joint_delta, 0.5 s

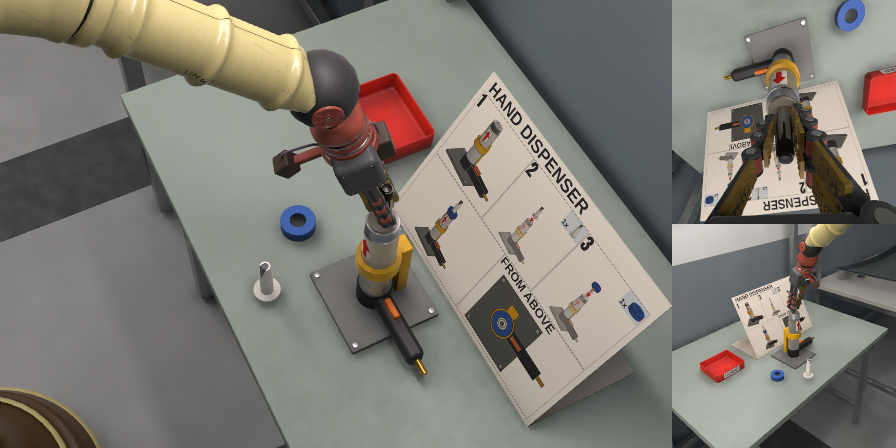R joints 38 32 24 72 1 33 -2, 642 -471 1022, 25 -19 -95, 59 81 0, 20. Torso joints 304. Camera 97 -819 2041, 41 32 -86, 65 -76 2

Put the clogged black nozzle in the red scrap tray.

R498493495500499512497480
